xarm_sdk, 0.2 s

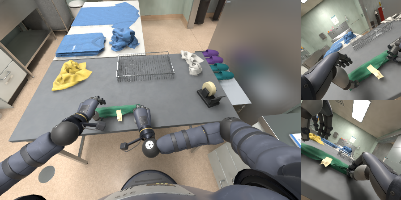R 464 35 866, 69 21 -69, 70 4 71, 0, tips 14 40 126, 21 50 125, 4 51 125, -13 47 122, -27 49 109. L 456 189 918, 34 -16 -93, -93 5 -35, 60, tips 15 -9 125, 21 -84 126, 4 -84 126, -13 -85 122, -28 -87 110. Base. Head -6 54. Camera 123 -7 1438, 58 -6 -81, -10 -99 0
right.set_servo_cartesian([464.1, 35.4, 866.1, 134.0, -6.9, 100.3])
right.set_gripper_position(0)
right.move_thumb(13.7, 40.0, 125.5)
right.move_index(20.7, 49.6, 125.4)
right.move_middle(4.1, 50.7, 125.3)
right.move_ring(-12.9, 47.4, 121.7)
right.move_little(-27.4, 48.8, 109.5)
left.set_servo_cartesian([455.8, 188.7, 917.6, -159.1, -7.6, -95.6])
left.set_gripper_position(528)
left.move_thumb(14.7, -9.4, 124.6)
left.move_index(21.2, -84.1, 125.7)
left.move_middle(4.2, -84.0, 125.9)
left.move_ring(-12.6, -84.8, 121.9)
left.move_little(-28.0, -87.2, 109.6)
base.move(0.0, 0.0, 0.0)
head.move(-5.8, 54.3)

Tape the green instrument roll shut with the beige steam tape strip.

right.set_servo_cartesian([464.1, 35.4, 866.0, 134.2, -6.9, 100.3])
right.move_thumb(16.3, 53.8, 121.3)
right.move_index(19.9, 42.2, 122.9)
right.move_middle(4.4, 48.0, 124.0)
right.move_little(-28.0, 49.0, 109.4)
left.set_servo_cartesian([465.8, 171.9, 921.9, -164.7, -7.0, -94.4])
left.move_thumb(14.9, -9.7, 124.6)
left.move_index(21.2, -84.3, 125.7)
left.move_middle(4.3, -84.1, 125.9)
left.move_ring(-12.6, -85.0, 122.0)
head.move(-6.0, 54.3)
